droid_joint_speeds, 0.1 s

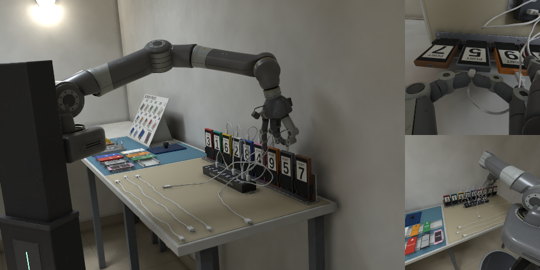R joints 24 71 -68 68 -88 -80 62, 478 -617 183, 11 -18 -98, 60 80 -8, 3, tips 0 -17 160, 30 95 176, 0 10 160, -30 95 176. Torso joints 869. Base. Camera -991 -1081 537, 86 47 -19, 46 -88 -7

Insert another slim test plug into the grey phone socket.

[0.31, 0.14, 0.12, -0.76, -0.26, -0.65, 0.72, 1.00, 0.000, 0.000, 0.000, 0.000, 0.000, 0.000, 0.000, 0.000, 0.000, 0.000, 0.000, 0.000, 0.000, 0.000, 0.000, 0.00]
